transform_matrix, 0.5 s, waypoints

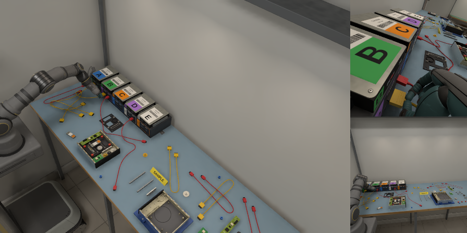R 623 65 33, 44 4 -90, -15 -98 -11, 0, tips 13 35 91, 16 46 92, 6 38 53. Base. Camera -26 -1078 1203, 54 45 -72, 71 -70 10
matrix: 0.884 -0.148 0.444 0.623 -0.183 -0.982 0.036 0.065 0.431 -0.113 -0.895 0.033; gripper: 0.000; thumb: 0.013 0.035 0.091; index: 0.016 0.046 0.092; middle: 0.006 0.038 0.053
base: 0.000 0.000 0.000

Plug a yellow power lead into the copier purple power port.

matrix: 0.882 -0.147 0.449 0.633 -0.182 -0.982 0.038 0.067 0.435 -0.115 -0.893 0.032; thumb: 0.016 0.048 0.082; index: 0.019 0.031 0.083
